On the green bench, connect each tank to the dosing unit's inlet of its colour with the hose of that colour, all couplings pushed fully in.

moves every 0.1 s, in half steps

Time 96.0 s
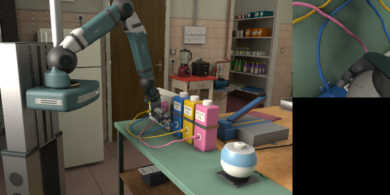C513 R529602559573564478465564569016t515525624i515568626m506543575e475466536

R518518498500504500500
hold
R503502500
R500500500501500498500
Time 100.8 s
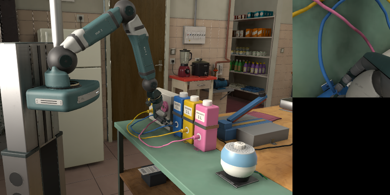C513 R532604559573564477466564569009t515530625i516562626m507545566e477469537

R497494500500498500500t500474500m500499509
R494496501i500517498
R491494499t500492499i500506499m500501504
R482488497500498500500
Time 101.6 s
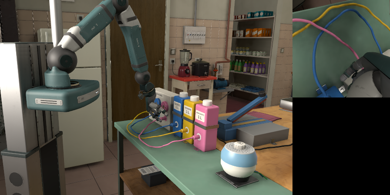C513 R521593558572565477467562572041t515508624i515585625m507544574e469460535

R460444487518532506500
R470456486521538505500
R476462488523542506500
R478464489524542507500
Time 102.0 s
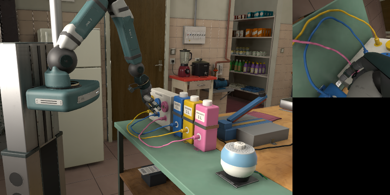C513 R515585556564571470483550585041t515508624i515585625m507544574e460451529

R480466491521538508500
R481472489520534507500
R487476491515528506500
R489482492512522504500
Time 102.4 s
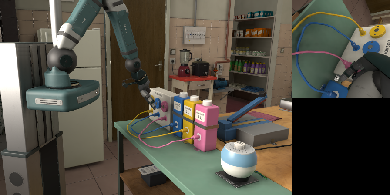C513 R511579554552579466505536593041t515508624i515585625m507544574e454446525

R492486494508514503500
R493490495506510502500
hold
hold
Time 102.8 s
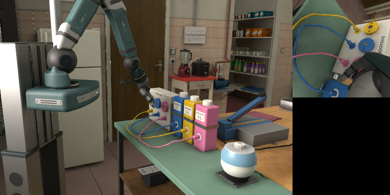C513 R509577553549580466511533594041t515508624i515585625m507544574e452444523

hold
hold
hold
hold
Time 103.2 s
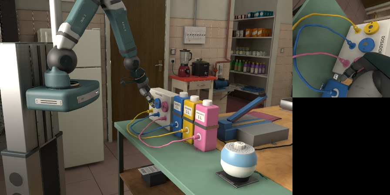C513 R509577553549580466511533594041t515508624i515585625m507544574e452444523

hold
hold
hold
hold
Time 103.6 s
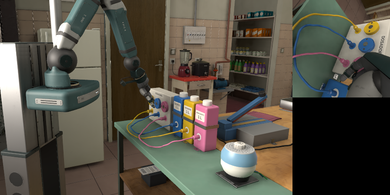C513 R509577553549580466510533594041t515508624i515585625m507544574e452444523

done
